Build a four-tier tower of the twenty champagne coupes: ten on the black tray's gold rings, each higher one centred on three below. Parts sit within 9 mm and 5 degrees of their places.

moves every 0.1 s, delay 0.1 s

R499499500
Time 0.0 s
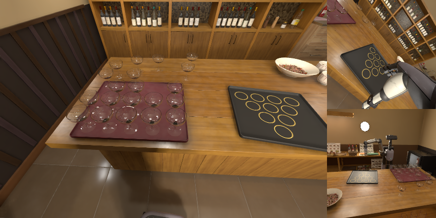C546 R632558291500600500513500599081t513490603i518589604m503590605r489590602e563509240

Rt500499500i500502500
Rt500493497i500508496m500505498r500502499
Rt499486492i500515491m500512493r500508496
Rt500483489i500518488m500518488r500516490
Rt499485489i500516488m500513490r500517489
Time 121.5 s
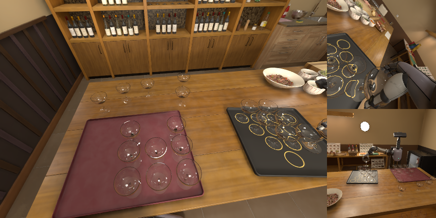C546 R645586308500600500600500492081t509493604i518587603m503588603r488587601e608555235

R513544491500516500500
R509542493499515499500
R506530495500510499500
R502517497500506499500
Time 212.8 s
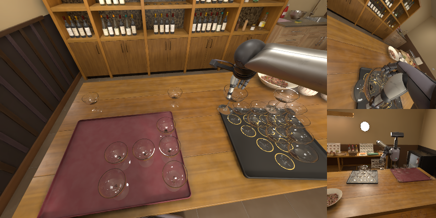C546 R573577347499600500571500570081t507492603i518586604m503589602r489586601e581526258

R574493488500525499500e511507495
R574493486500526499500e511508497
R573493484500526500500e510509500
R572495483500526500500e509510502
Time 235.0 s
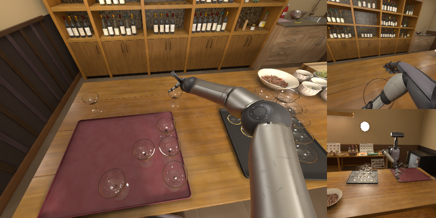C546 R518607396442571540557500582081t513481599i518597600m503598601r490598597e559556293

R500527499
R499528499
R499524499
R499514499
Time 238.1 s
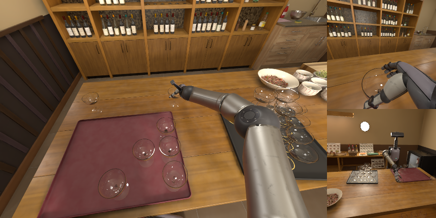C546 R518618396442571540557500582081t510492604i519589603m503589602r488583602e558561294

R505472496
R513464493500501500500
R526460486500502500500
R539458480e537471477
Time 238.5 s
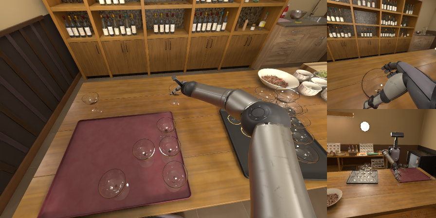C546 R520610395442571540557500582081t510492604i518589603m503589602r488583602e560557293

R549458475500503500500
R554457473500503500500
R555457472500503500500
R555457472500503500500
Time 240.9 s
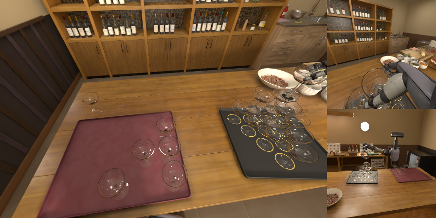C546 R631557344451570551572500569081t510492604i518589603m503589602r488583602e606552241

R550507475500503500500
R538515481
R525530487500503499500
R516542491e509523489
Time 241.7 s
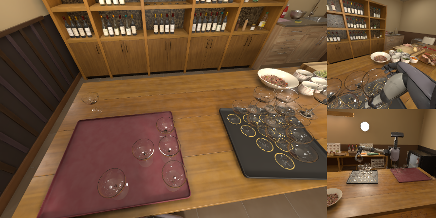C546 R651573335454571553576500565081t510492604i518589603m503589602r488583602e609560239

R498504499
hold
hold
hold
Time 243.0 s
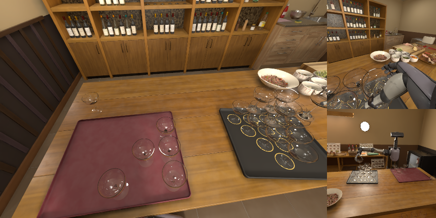C546 R651575335454571554576500565081t510492604i518589603m503589602r488583602e609561238

R495524502
R494525502
R493523502
R494519502
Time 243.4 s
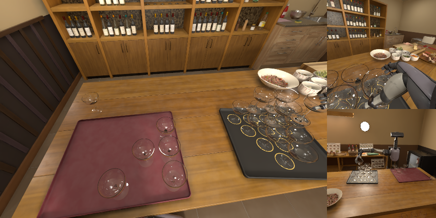C546 R650582336455572553576500565081t510492604i518589603m503589602r488583602e610564236

R495515501
R496510500
R497506500
hold
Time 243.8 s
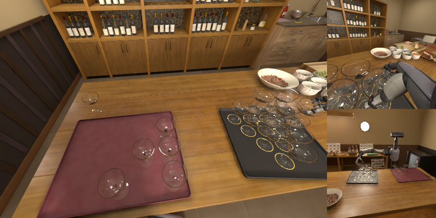C546 R649588337455572553576500565081t510492604i518589603m503589602r488583602e610565235

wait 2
Rt500505501i500498500m500497500r500499500
R499499500t499500500i500499500m499500500r500500501
R499498500t500498500i500502499m500502499r500502500
R500497501t500498499i500503498m500503498r500503500
R500496501t500498499i500505497m500504497r500504500
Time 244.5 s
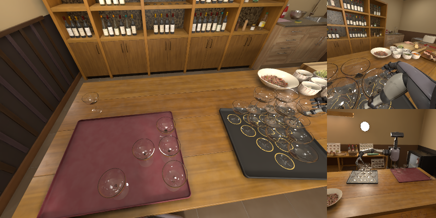C546 R649589337455572553576500565081t510490603i518589602m502589602r488583602e610566235

R500494501t500494498i500508496m500508496r500510497
R499489501t500490495m500509497r501513495
R498481500t502493496i499504499m501507499
R496473501i499500501m501502501
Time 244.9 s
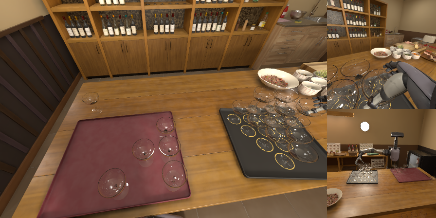C546 R649588337455572553576500565081t510484601i519597599m503597598r488593600e610565236

R491468501t502500500m501498503
R480471504499495499500t501501500
R466477506498490498500
R450485509497483496500
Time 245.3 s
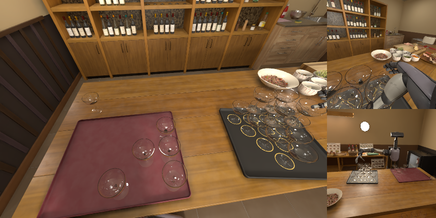C546 R646578338454572552575500566081t513481599i518597600m504598601r489598597e609561237

R437492510496479495500
R429497509495476494500
R426499508495475494500e499498503
R425500506496474493500
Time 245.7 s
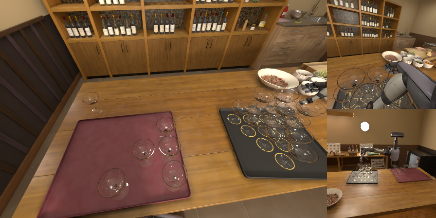C546 R627576340449577538559500581081t513482599i518597600m504598601r489598597e609560237

R424500504496474493500
R424500501497474493500
R424500498497474493500
R424501496498474493500
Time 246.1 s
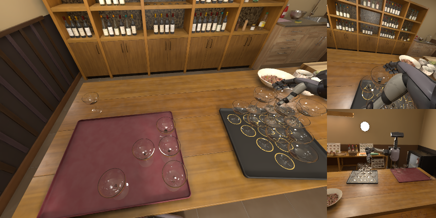C546 R604576341447582520534500594081t513482599i518597600m504598601r489598597e608558239

R424504494498474493500
R424508492499474493500
R425511490499474493500e496494511
R426512487500474493500e496495512
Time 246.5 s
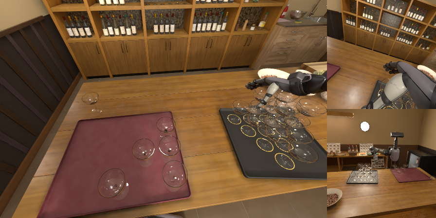C546 R584578339450586505510500600081t513482599i518597600m504598601r489598597e608556241

R426513485501474492500e495494514
R426513483501475492500e494493515
R427513482502475492500
R427513479502475493500
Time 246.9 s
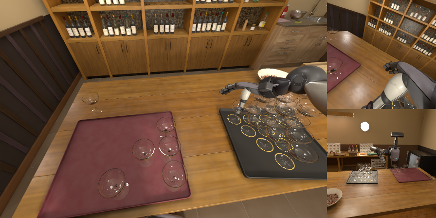C546 R561582335458590493482500598081t513482599i518597600m504598601r489598597e606554245

R428513477503474493500
R429513475503474494500
R430513473503474494500
R430513471504474494500
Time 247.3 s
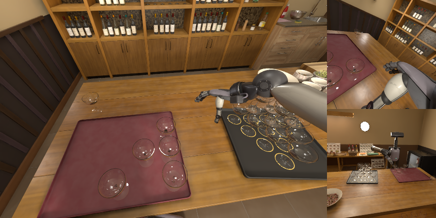C546 R536587327470594484452500588081t513482599i518597600m504598601r489598597e602549253

R431513469504474494500e481487527
R431514466505475494500e479488528
R433514464505475495500e476488529
R434514462506475496500e471486529
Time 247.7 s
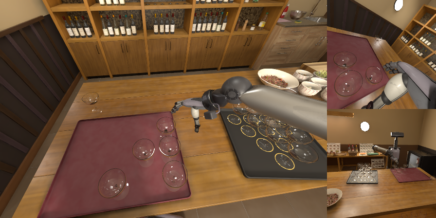C546 R518591319480596482432500574081t513482599i518597600m504598601r489598597e597546259

R435513461506474496500e468485529
R436513459507474496500e464485529
R437513457507474496500e460485529
R439514455507475497500e457486528
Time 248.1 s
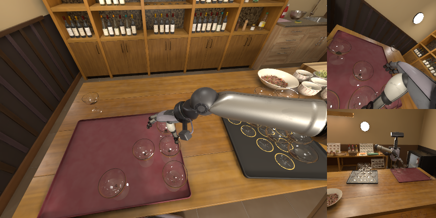C546 R498595307490598484415500552081t513482599i518597600m504598601r489598597e587541268

R440514454507475498500
R441514452507475498500
R443515451507474499500
R446517450507475499500
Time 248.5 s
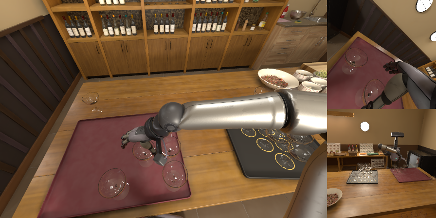C546 R479600293497599490404500527081t513482599i518597600m504598601r489598597e573536277

R450520452507476500500
R459519459506480500500e450495511
R469516468505484501500
R482509480503490501500
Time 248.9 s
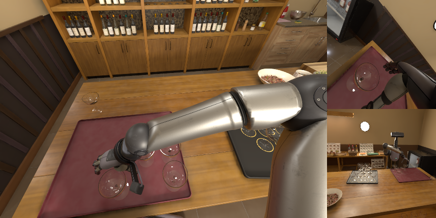C546 R463606277500600498400500499081t513482599i518597600m504598601r489598597e552532283

hold
R497501496
hold
hold
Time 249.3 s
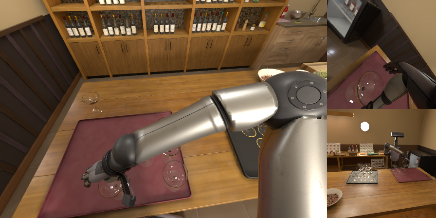C546 R459608274500600500400500492081t513482599i518597600m504598601r489598597e549532283

hold
hold
R500500500
R501500500
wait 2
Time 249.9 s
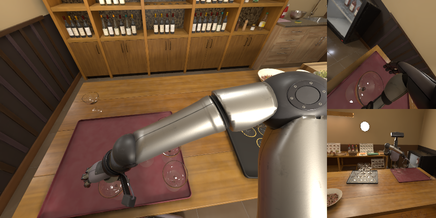C546 R459608274500600500400500492081t513482599i518597600m504598601r489598597e549532283

R500500500
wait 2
R500503500
R500508500
R500515500
R499521499
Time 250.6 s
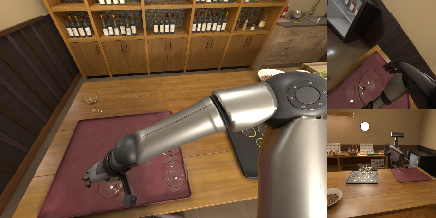C546 R460609274500600500400500492081t513482599i518597600m504598601r489598597e549532283

R499521499
R499518499
hold
hold
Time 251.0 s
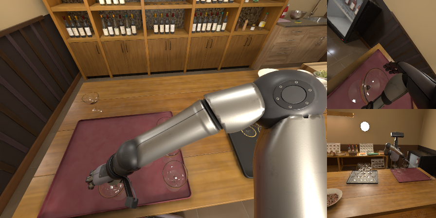C546 R459615274500600500400500492081t513482599i518597600m504598601r489598597e545531283

R500502500
hold
R500500500
hold
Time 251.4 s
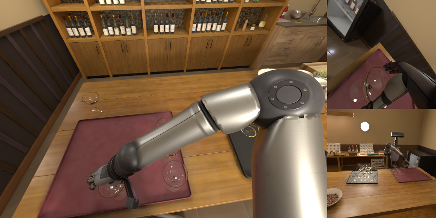C546 R459616274500600500400500492081t513482599i518597600m504598601r489598597e544531283

Rt501500501i501496502m500495502r500495502
Rt502506503i501495502m499495501r499495502
Rt501506503i501495502m499495501r499495502
Rt496508503i500495502m500495501r500495502
Rt494510503i500495502m500495501r500495502
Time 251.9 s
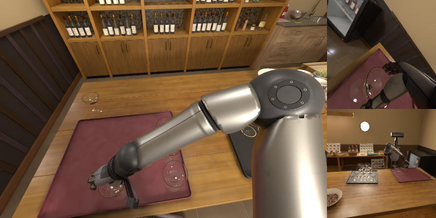C546 R459616274500600500400500492081t514486601i519592602m503593602r488594599e544531283

Rt495510503i500495502m500495501r500495501
Rt497511503i500495502m500495501r500495501
Rt497511502i500495501m500495500r500495501
Rt497513502i499495501r501495501
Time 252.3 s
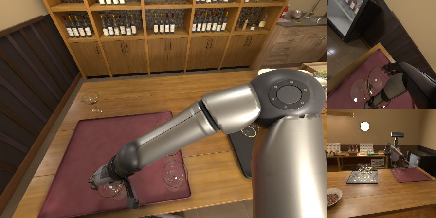C546 R460616274500600500400500492081t509492604i518587604m503589603r488588601e544531283

Rt498512502r501495501
Rt500512502r501495501
Rt501512503m500495501
Rt502512503
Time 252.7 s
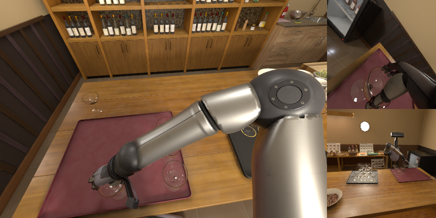C546 R460616274500600500400500492081t507493603i518586604m503589603r489586601e544531283

hold
R499499500
R499493500
R499484500
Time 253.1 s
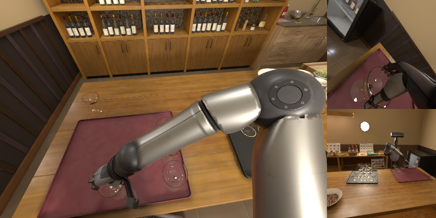C546 R460616274500600500400500492081t509491604i518586604m503588603r489586601e544531283

R499468500
R500453500
R500440499e527502498
R500432499e524500496
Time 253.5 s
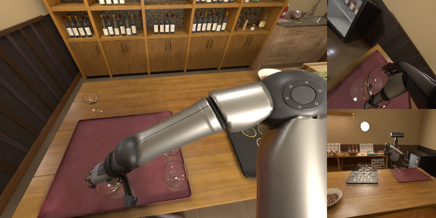C546 R459609274500600500400500493081t509492604i518586604m503588603r489586601e549532283

R500430499e519498495
R500432499
R500443499
R500456499
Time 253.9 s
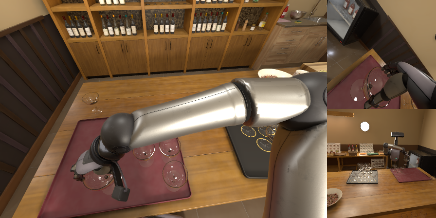C546 R459588274500600500400500493081t509492604i518586604m503588603r489586601e556531281

R499473499
hold
R499495500
hold
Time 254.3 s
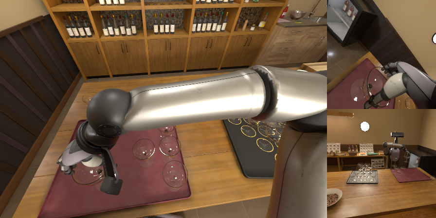C546 R459577274500600500400500492081t509492604i518586604m503588603r489586601e557530279

hold
B500500499
B502496490
B505490473
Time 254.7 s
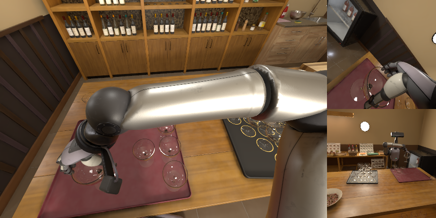C546 R460577274500600500400500492081t509492604i518586604m503588603r489586601e557530279

B508483454
B509478441
B510476436
B510477439
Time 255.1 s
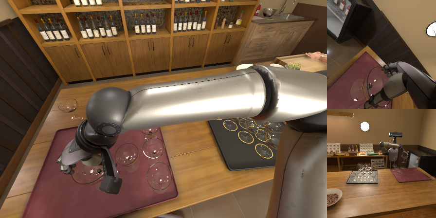C546 R459577274500600500400500492081t509492604i518586604m503588603r489586601e557530279

B508482450
B505488468
B502496487
hold
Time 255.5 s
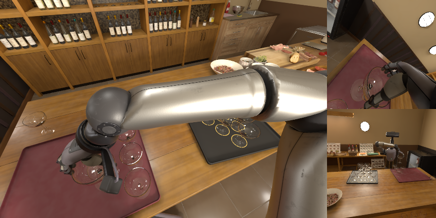C546 R459577274499600500400499492081t509492604i518586604m503588603r489586601e555530279

hold
hold
hold
R506497505500502500500
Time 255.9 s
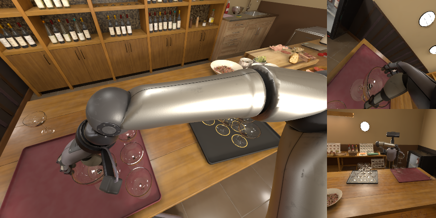C546 R460577274500600500400500492081t509492604i518586604m503588603r489586601e557530279

R511495512500505500500
R519492522500511500500
R527489530500518500500
R534488535500523500500
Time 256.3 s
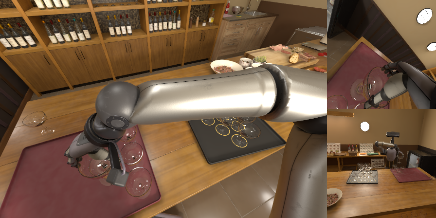C546 R464575279500600500400500502081t509492604i518586604m503588603r489586601e562529277

R537488536500525500500
R538489536500526500500e531497478
R539490536500526500500e529498478
R540491536500526499500e527498478
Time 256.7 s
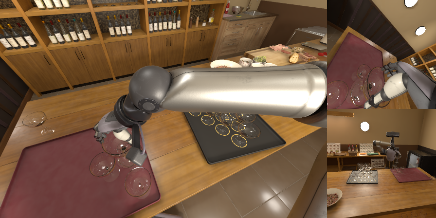C546 R474572289499600500403499526081t509492604i518586604m503588603r489586601e569528272

R541492535500527499500e524498478
R541491534501527499500
R542491532501527500500
R542491532501526500500
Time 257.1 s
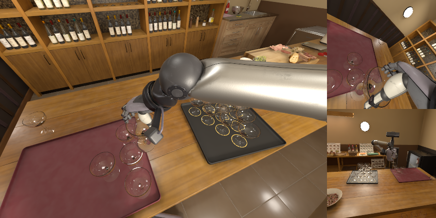C546 R487569301500600500415500552081t509492604i518586604m503588603r489586601e577527265

R543491531500526500500
R544491530500526500500
R544492529500526499500
R545492528500526499500e512501485
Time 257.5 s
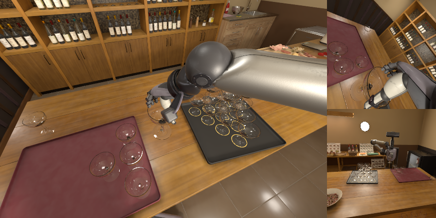C546 R501567310499600500433499574081t509492604i518586604m503588603r489586601e583527259

R546491527500526499500e511502487
R546491526500527499500e510502488
R547491525500527500500
R547491524500527499500
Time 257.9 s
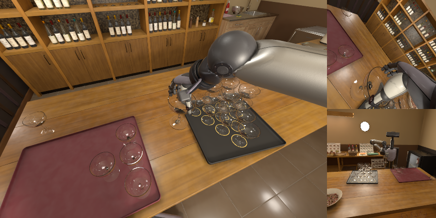C546 R516565319500600500457500590081t509492604i518586604m503588603r489586601e587528254

R547491523501526499500
R548491522501526499500
R548491521501526499500
R549492519500526500500
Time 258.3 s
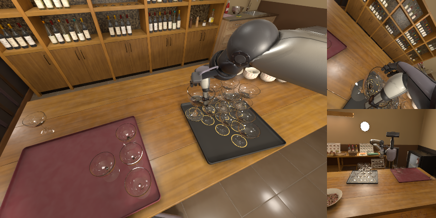C546 R531562327500600500484500599081t509492604i518586604m503588603r489586601e588528251

R549491518500526500500e502501496
R550491517500526499500e502501498
R550491516500527499500
R551491515500527499500
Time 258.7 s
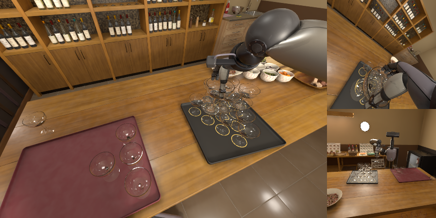C546 R547560332500600500512500599081t509492604i518586604m503588603r489586601e589528249

R551492514500527499500
R551493513500526499500
R551494511500526499500
R552496510500526499500e499501504
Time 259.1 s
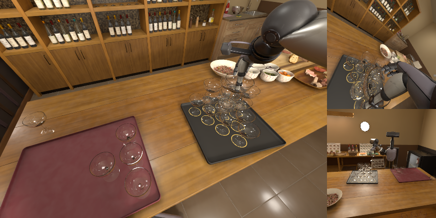C546 R564558337500600500540500591081t509492604i518586604m503588603r489586601e589527249

R552498509500526500500e500503506
R553500508500526499500
R551502507500526499500
R544509505500524499500
